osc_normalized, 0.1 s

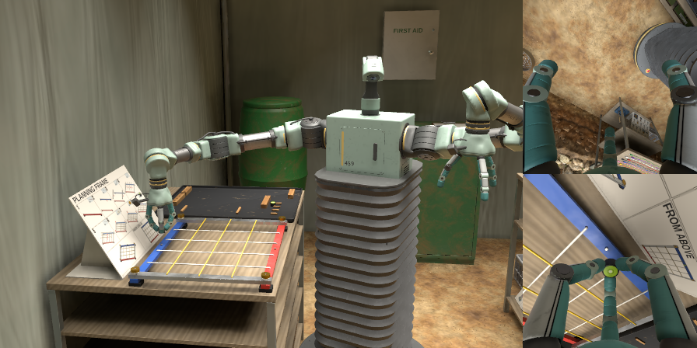R 526 -567 87, 0 0 -100, -75 -66 0, 17, tips 0 -16 145, 15 8 146, -14 9 146. L 383 416 327, 0 0 -100, 0 -100 0, 142, tips 0 82 147, 71 -41 147, -71 -41 147. Base. Camera 1870 638 743, -83 -49 -26, -51 86 -2

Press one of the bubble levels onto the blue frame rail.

[0.006, 0.000, -0.006, 0.000, 0.000, 0.000, 0.97, 0.000, 0.000, 0.000, 0.000, 0.000, 0.000, 0.000, 0.000, 0.000, 0.000, 0.000, 0.000, 0.000, 0.000, 0.000, -1.00, 0.000, 0.000, 0.000, 0.000, 0.000, 0.000, 0.000, 0.000, 0.000, 0.000, 0.000, 0.000]
